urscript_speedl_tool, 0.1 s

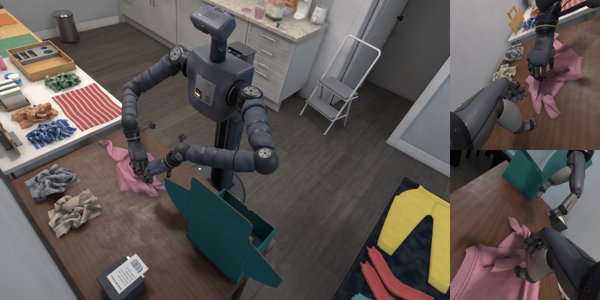R -287 1009 834, -5 99 -16, 55 -10 -83, 43, tips 16 18 124, 21 75 125, 4 76 125, -13 76 122, -28 77 109. L -182 931 731, 0 100 6, 100 0 -4, 52, tips 15 -13 124, 21 -81 126, 4 -80 125, -12 -80 122, -28 -83 109. Base. Camera 1057, 8 71 70, 99 -11 0

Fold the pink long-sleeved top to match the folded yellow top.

speedl(in_tool([-0.008, 0.000, -0.050, 0.11, 0.05, -0.01]), a=5) # right
rq_move(141) # right
set_thumb([0.000, 0.000, 0.000]) # right
set_index([0.000, 0.000, 0.000]) # right
set_middle([0.000, 0.000, 0.000]) # right
set_ring([0.000, 0.000, 0.000]) # right
set_little([0.000, 0.000, 0.000]) # right
speedl(in_tool([0.000, 0.000, 0.000, 0.00, 0.00, 0.00]), a=5) # left
rq_move(118) # left
set_thumb([0.000, 0.000, 0.000]) # left
set_index([0.000, 0.000, 0.000]) # left
set_middle([0.000, 0.000, 0.000]) # left
set_ring([0.000, 0.000, 0.000]) # left
set_little([0.000, 0.000, 0.000]) # left
set_base([0.000, 0.000, 0.00])
